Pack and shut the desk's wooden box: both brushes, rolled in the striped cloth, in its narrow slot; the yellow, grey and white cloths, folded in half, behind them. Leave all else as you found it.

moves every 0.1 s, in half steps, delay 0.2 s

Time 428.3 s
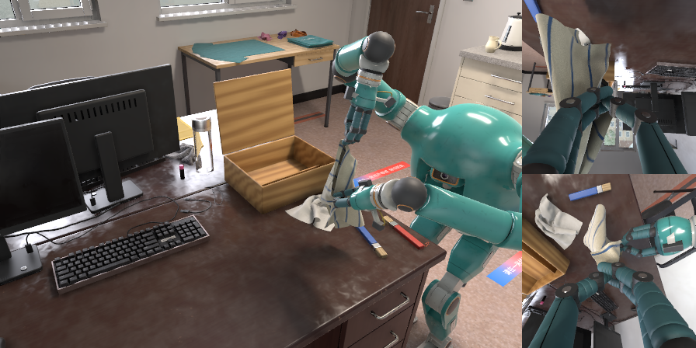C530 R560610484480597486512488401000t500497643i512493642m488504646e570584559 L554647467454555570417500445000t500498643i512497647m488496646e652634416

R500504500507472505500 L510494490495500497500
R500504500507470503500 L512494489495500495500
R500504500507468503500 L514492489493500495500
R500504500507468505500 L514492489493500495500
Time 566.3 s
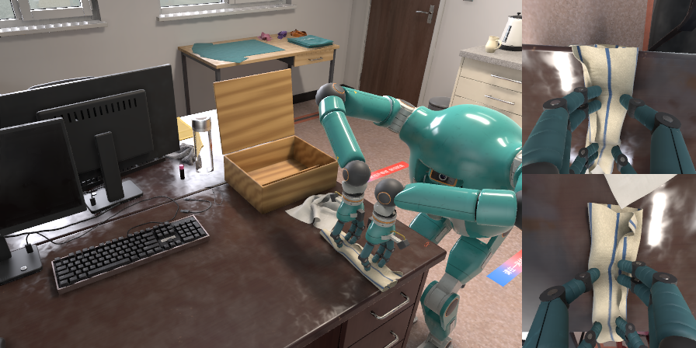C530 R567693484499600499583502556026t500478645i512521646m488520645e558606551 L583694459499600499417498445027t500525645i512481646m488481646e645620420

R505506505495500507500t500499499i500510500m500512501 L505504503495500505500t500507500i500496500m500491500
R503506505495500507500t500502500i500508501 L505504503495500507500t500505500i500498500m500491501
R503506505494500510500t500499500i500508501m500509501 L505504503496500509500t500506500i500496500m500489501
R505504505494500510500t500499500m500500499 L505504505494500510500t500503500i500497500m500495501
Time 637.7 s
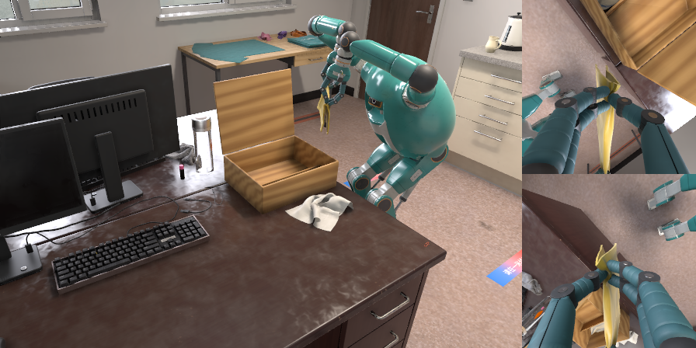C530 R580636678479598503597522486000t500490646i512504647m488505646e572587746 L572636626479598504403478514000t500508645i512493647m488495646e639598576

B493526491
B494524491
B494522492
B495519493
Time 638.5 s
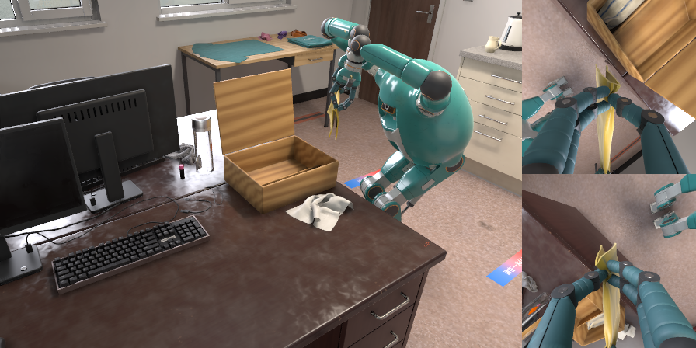C530 R589636663479598504596522481000t500490646i512504647m488505646e585587733 L578636612479598505404478519000t500507645i512493647m488495646e642598559

B499505498
hold
B500502499
B501504498
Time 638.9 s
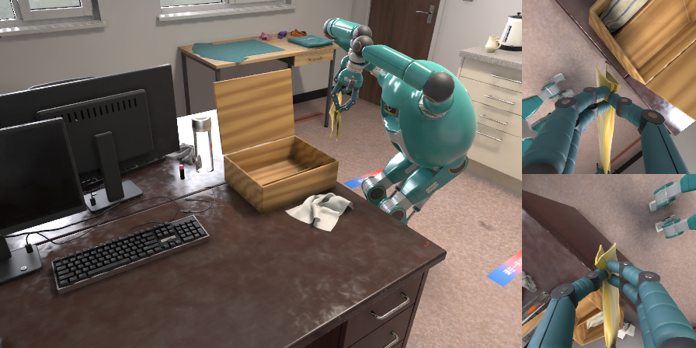C530 R590636661479598505596522480000t500490646i512504647m488505646e587587730 L579636610479598505404478520000t500507645i512493647m488495646e643598556

B502508496
B503512494
B504516492
B506519490
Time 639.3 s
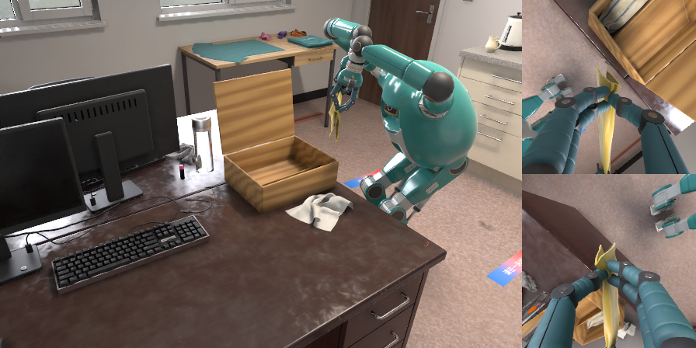C530 R590636660479598505595522479000t500490646i512504647m488505646e587587729 L579636609479598505405478521000t500507645i512493647m488495646e642598554

B507521489
B507524488
B508527486
B509529484
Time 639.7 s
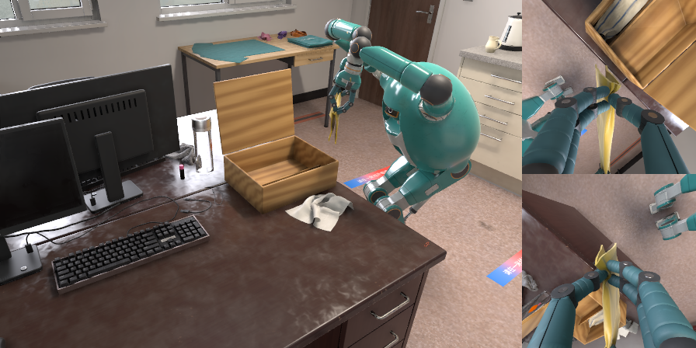C530 R589636654479598505595522477000t500490646i512504647m488505646e588587724 L576636604479598506405478523000t500507645i512493647m488495646e637598547

B509532483
B510534483
B511535482
B511536481
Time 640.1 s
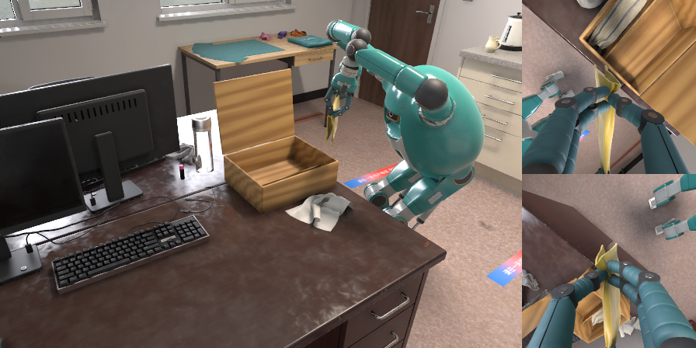C530 R586636646479598506594522472000t500490646i512505647m488505646e588587715 L571636596479598507406478528000t500507645i512493647m488495646e630598537

B511537480
B511537480
B511538480
B512538481
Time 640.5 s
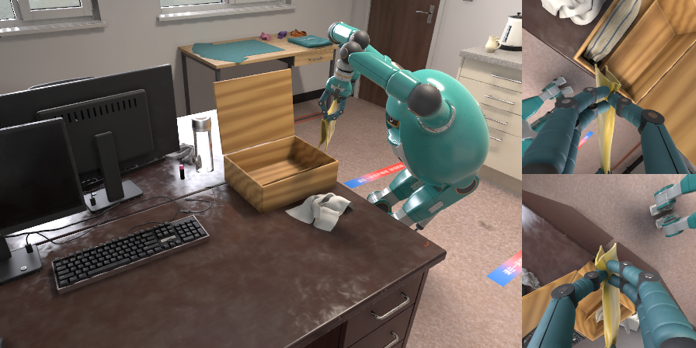C530 R582636635480598507592522467000t500490646i512504647m488505646e588587704 L564636586480598508408478533000t500507645i512493647m488495646e619598524

B512537481
B511537481
B510536481
B510534482
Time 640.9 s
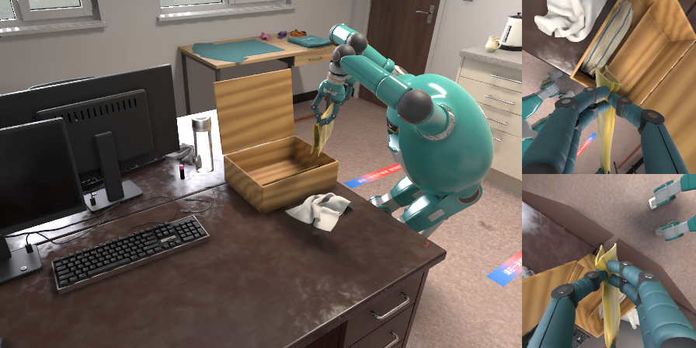C530 R577636624480598509590522461000t500490646i512504647m488505646e588587693 L556636576480598509410478539000t500507645i512493647m488495646e608598511

B510532483
B509530484
B508527486
B507525487
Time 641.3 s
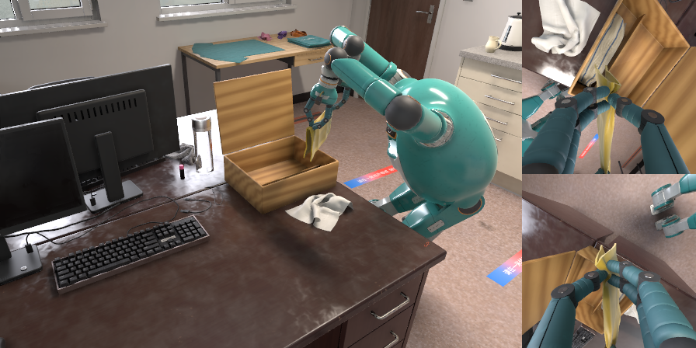C530 R572636615481598510587522456000t500490646i512505647m488505646e587587682 L549636568481598510413478544000t500507645i512493647m488495646e597598500

B507522488
B506519490
B505516492
B504513493
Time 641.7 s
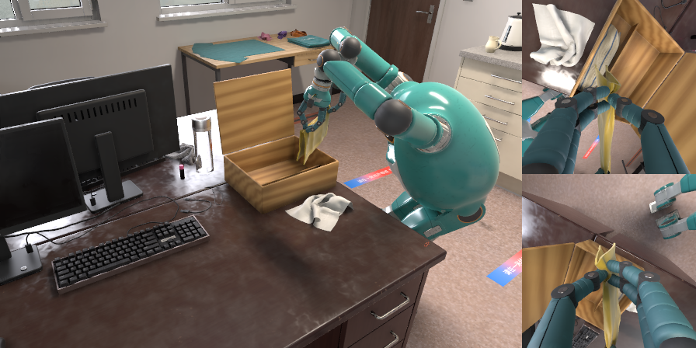C530 R569636608481598511585522453000t500490646i512505647m488505646e586587675 L543636562481598511415478547000t500507645i512493647m488495646e588598492

B503510495
B501506497
hold
hold
